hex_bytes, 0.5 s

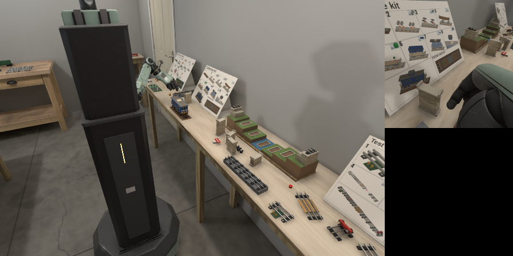R -154 565 1616, 33 89 33, 71 0 -71, 32, tips 19 21 148, 20 91 150, 8 53 90, -13 48 80. Base. Camera 692, -1 50 87, 100 1 0

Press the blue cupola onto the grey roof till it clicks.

7CB64BA1F65F86AADDB77800800800800800800800800800800800800800800800
